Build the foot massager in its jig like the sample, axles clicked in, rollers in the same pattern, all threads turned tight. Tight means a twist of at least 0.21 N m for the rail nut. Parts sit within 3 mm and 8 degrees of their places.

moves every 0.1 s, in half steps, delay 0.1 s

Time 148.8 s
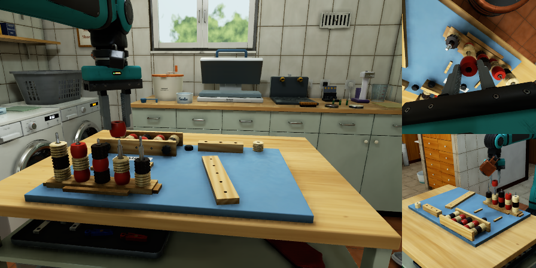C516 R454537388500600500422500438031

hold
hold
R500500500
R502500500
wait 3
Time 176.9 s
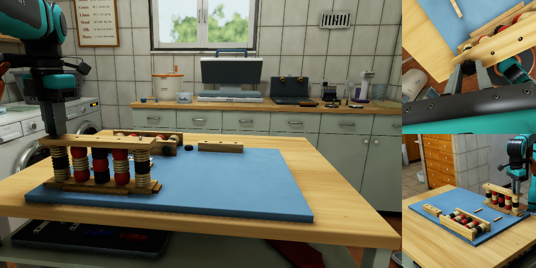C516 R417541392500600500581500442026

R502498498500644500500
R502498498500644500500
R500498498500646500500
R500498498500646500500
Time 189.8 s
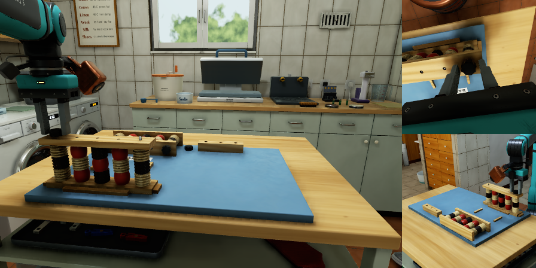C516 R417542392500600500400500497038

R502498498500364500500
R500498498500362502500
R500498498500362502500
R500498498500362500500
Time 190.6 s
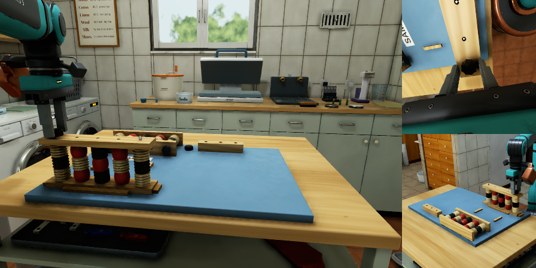C516 R417542392500600500503500400038

R502498498500364500500
R500496498498364500500
R500498498498364500500
R500498498500386500500
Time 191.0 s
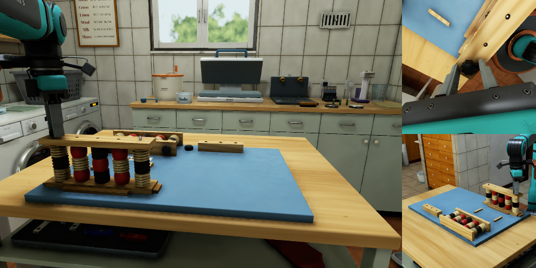C516 R417542392500600500572500431038

R500498498500426500500
hold
hold
hold
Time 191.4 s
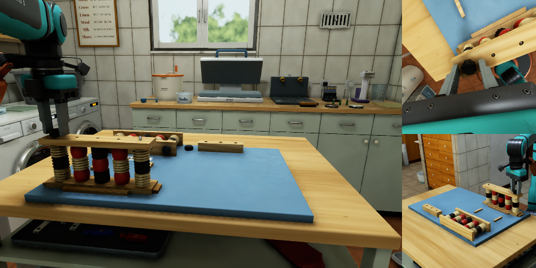C516 R417542392500600500594500467038

hold
R500498498500502500462
hold
hold
hold
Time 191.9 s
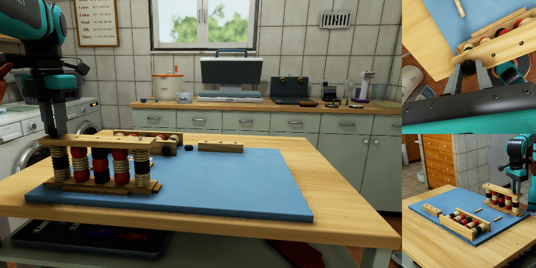C516 R417542392500600500594500466026

R500498498500506500500
R500498498500542500500
R500498498500586500500
R500498498500620500500
R500498498500634500500
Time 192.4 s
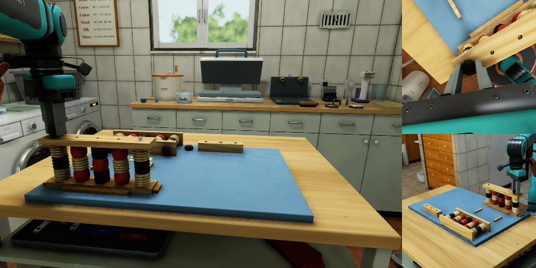C516 R417542392500600500586500449026

R500498498500636500500
R500498498500638500500
R500498498500638500500
R500498498500638500500
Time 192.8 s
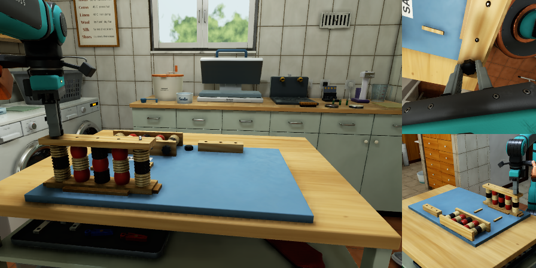C516 R417542392500600500527500404026

R500498498502636500500
R500498498502636500500
R500498498502638500500
R500498498500638500500
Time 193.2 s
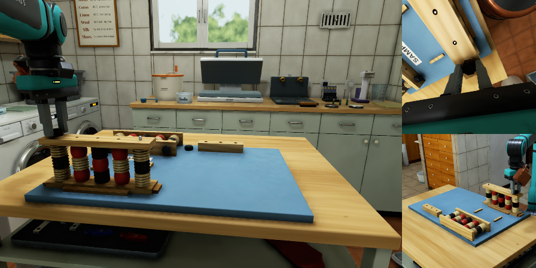C516 R417542392500600500451500413026

R500498498500638500500
R500498498500638500500
R500498498500638500500
R500498498500638500500
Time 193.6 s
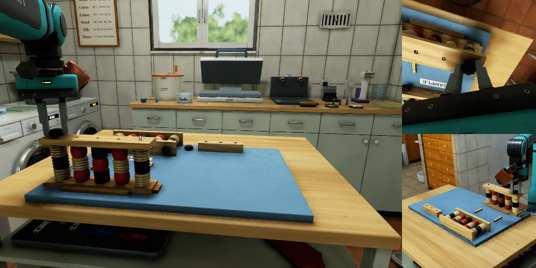C516 R417542392500600500404500473026

R500498498500638500500
R500498498500638500500
R500496498500638500500
R500496498500636500500
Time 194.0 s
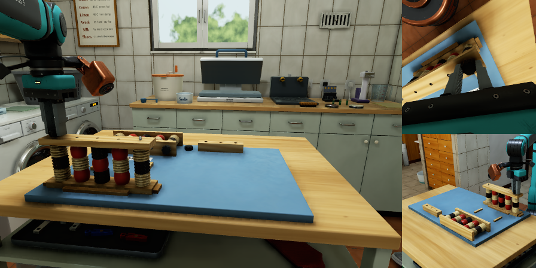C516 R417542392500600500413500549026

R500496498500636500500
R502496498500638500500
R502496498500638500500
R502496498500638500500
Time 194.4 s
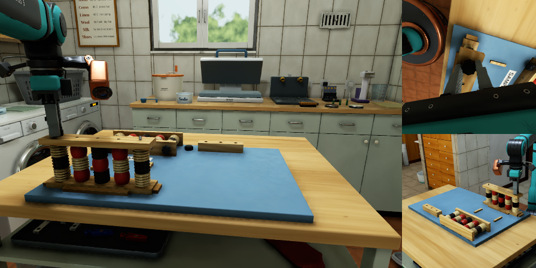C516 R417542392500600500473500596026

R502496498500638500500
R500496498500638500500
R500496498500638500500
R500496498500630500500
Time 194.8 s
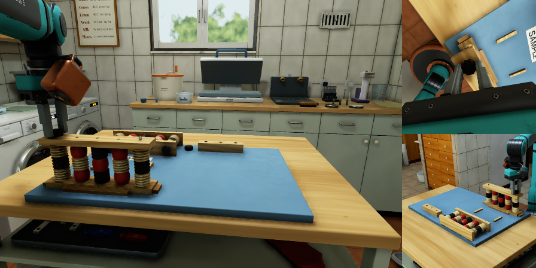C516 R417542392500600500549500587026

R500496498500594500500
hold
R502496498500518500500
hold
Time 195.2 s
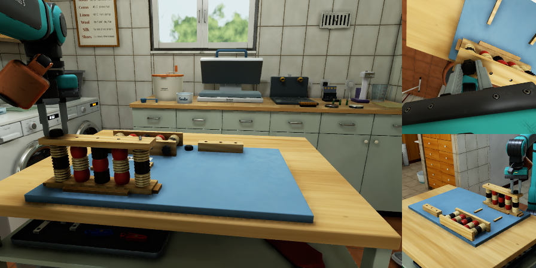C516 R417542392500600500589500545026

hold
hold
R500496498500500500512
hold
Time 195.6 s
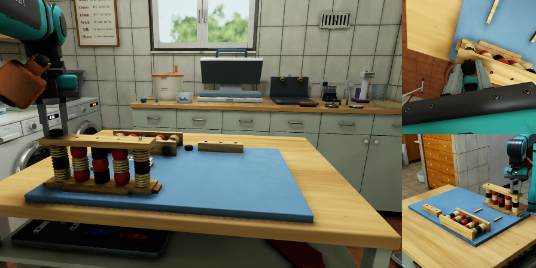C516 R417542392500600500590500543026

hold
hold
R500498498500476500500
R502498498500434500500
R502498498500394500500
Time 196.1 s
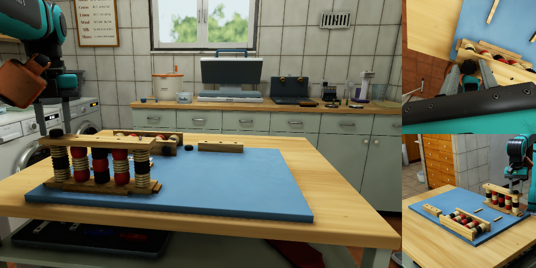C516 R417542392500600500588500548038

R502498498500372500500
R500498498502364500500
R500498498502362500500
R500498498502362500500
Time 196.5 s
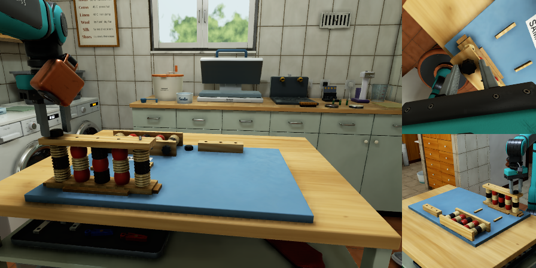C516 R417542393500600500536500593038

R500498496500362498500
R500498498500364498500
R500498498500364500500
R500498498500362500500
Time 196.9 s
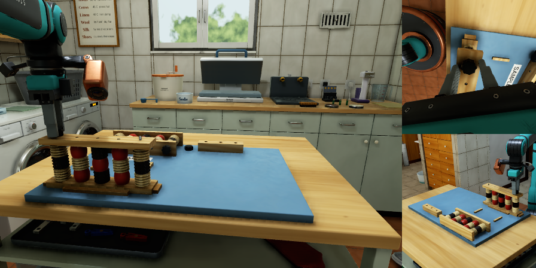C516 R417542392500600500459501591038

R500498498500362500500
R500498498502362500500
R500498498502362500500
R502498498502362502500
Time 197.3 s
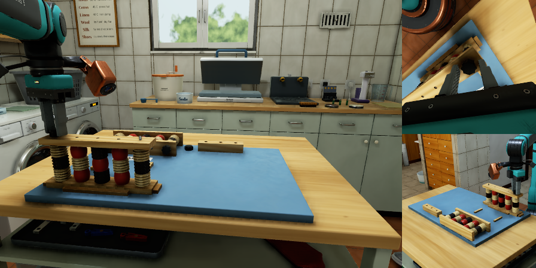C516 R417542392500600499410501544038

R502498496500362500500
R502498498500364500500
R500498498500364500500
R500498498500364500500
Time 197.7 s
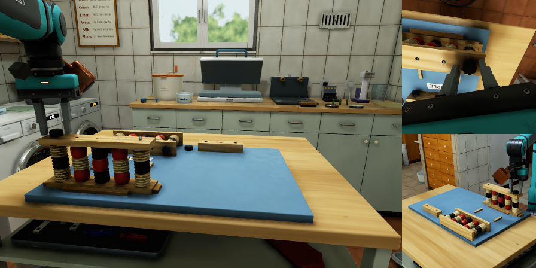C516 R417542392500600500405500468038

R500498498500362500500
R500498498500362500500
R500498498500362500500
R500498498500362500500
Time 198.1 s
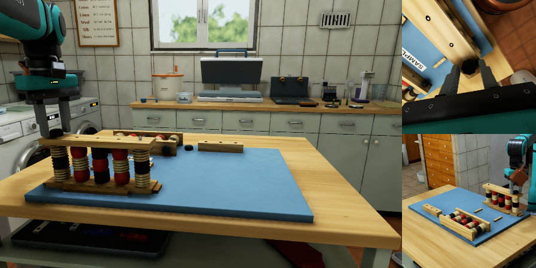C516 R417542392501600500455500411038

R502498498500362500500
R502498498498362500500
R502498498498362500500
R500498498498362500500
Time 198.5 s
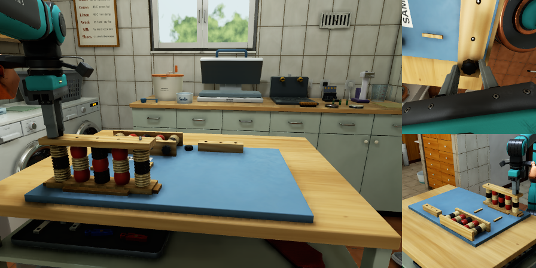C516 R417542392500600501532500405038

R500496498500364500500
R500496498500386500500
R500498498500428500500
R500498498
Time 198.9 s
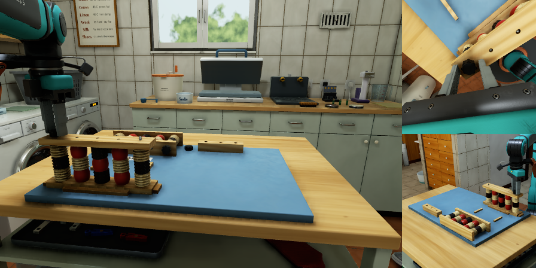C516 R417542392500600500589500454038

hold
hold
hold
R500498498500500500462
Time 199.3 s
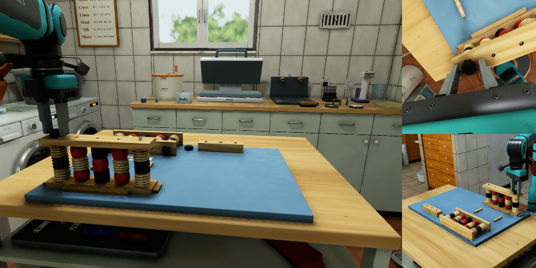C516 R417542392500600500594500467038

hold
hold
hold
R500498498500508500500
R500498498500544500500
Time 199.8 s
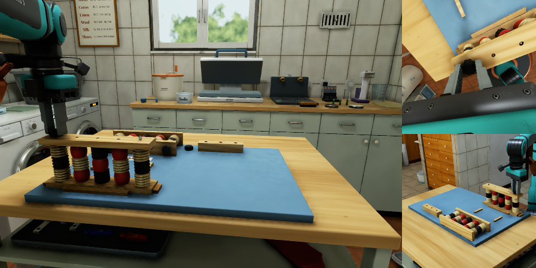C516 R417542392500600500594500467026

R500498498500586500500
R500498498500620500500
R500498498500632500500
R500498498500636500500
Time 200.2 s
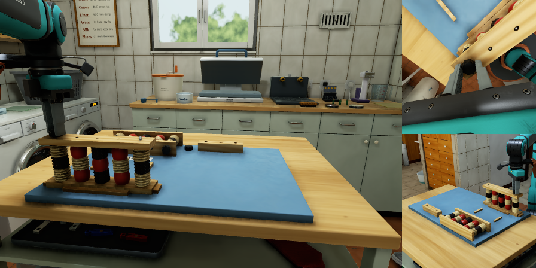C516 R417542392500600500576500435026

R500498498500638500500
R500498498500638500500
R500498498500638500500
R500498498502638500500
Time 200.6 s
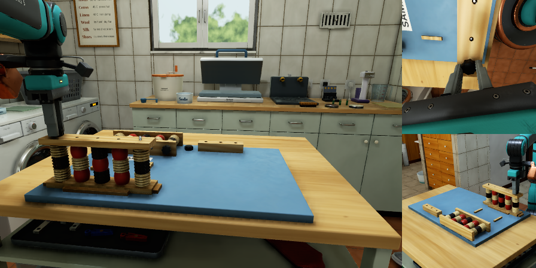C516 R417542392500600500508500400026

R500498498502638500500
R500498498502638500500
R500498498502638500500
R500498498500638500500
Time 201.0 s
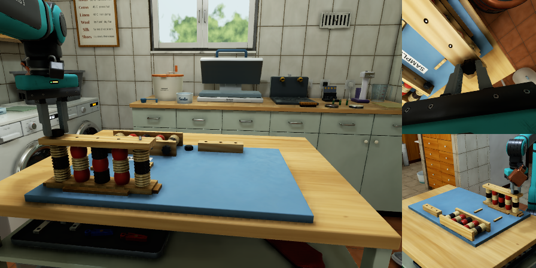C516 R417542392500600500435500424026

R500498498502638500500
R500498498500636500500
R500498498502636500500
R500498498500636500500
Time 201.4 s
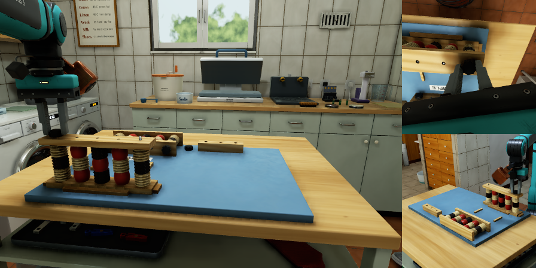C516 R417542392500600500400500492026

R500498498500638500500
R500498498500638500500
R502498498500638500500
R502498498500638500500
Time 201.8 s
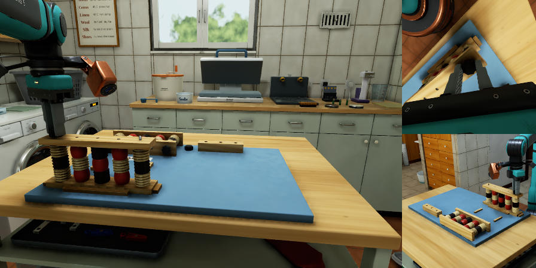C516 R417542392500600500424500565026

R502496498500638500500
R502496498500638500500
R500496498500638500500
R500496498500638500500
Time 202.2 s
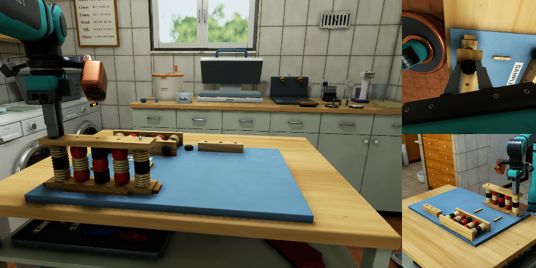C516 R417542392500600500492500600026

R500496498500638500500
R502496498500638500500
R502496498500630500500
R502496498500594500500
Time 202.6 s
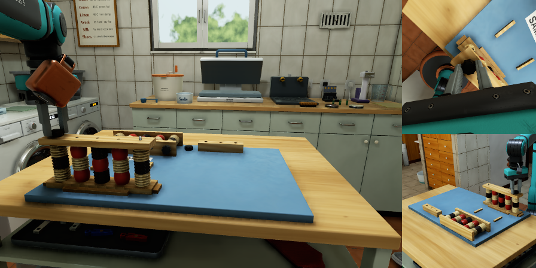C516 R417542392500600500572500569026

hold
R500496498500518500500
hold
hold
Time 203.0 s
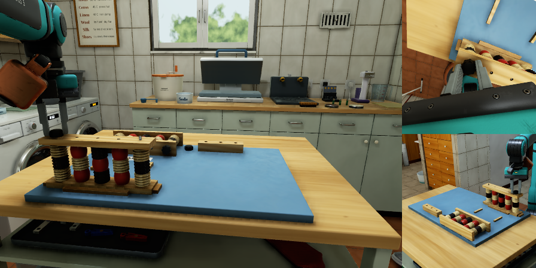C516 R417542392500600500590500544026

hold
R500496498500500500512
hold
hold
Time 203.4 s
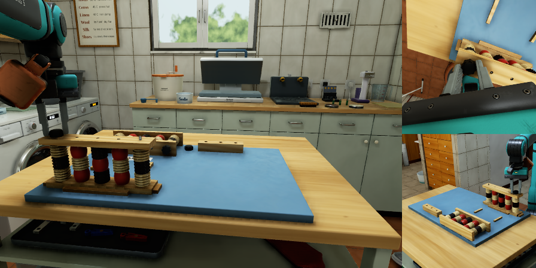C516 R417542392500600500590500543037

hold
R502498498500476500500
R502498498500434500500
R502498498500394500500
R500498498500372500500
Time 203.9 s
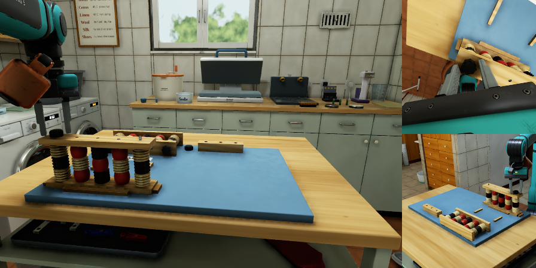C516 R417542392500600500585500553038

R500498498500364500500
R500498498502362500500
R500498498502362500500
R500498498502362500500
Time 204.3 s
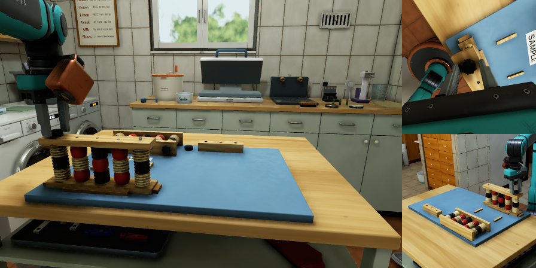C516 R417542392500600499526501597038

R500498496500364498500
R500498498500362498500
R500498498500362500500
R500498498502362500500
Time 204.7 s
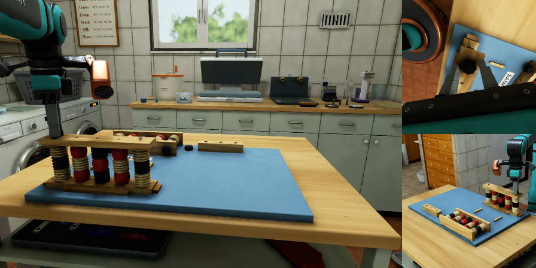C516 R417542392500600499450501587038

R502498498502364500500
R502498496502364500500
R502498498500362500500
R500498498500362500500
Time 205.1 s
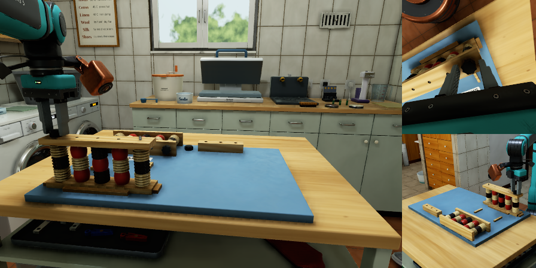C516 R417542392500600500404500526038

R500498498500362500500
R500498498500362500500
R500498498500362500500
R500498498500362500500
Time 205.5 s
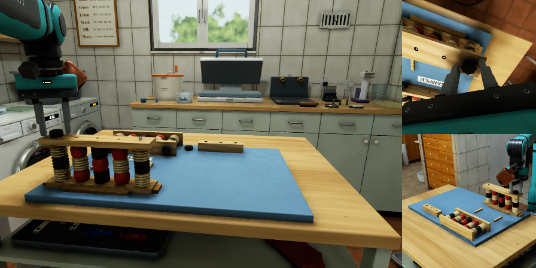C516 R417542392501600500419500442038

R500498498500364502500
R502498498500364500500
R502498498500364500500
R502498498500362500500
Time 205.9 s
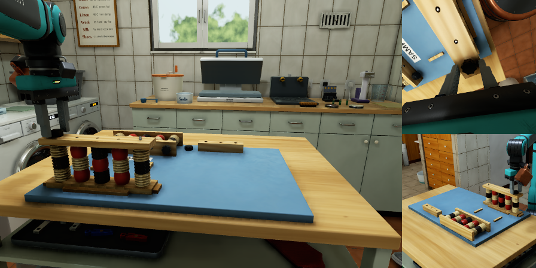C516 R417542392500600500474500404038

R500498498498386500500
R500498498498426500500
hold
hold
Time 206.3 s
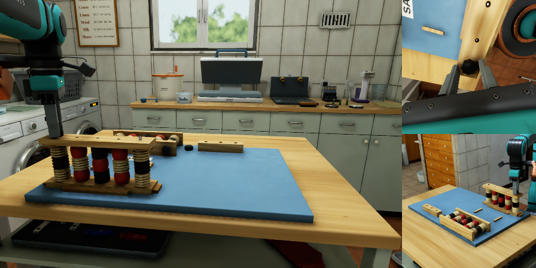C516 R417542392500600500540500408038

hold
hold
R500498498500502500462
hold
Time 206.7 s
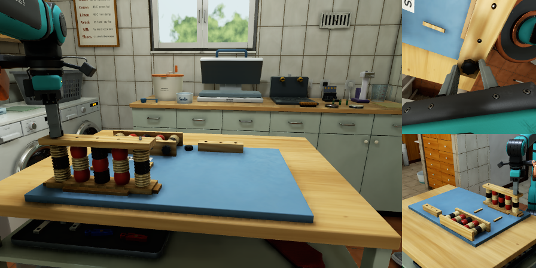C516 R417542392500600500544500410037

hold
hold
R500498498500506500500
R500498498500542500500
R500498498500584500500
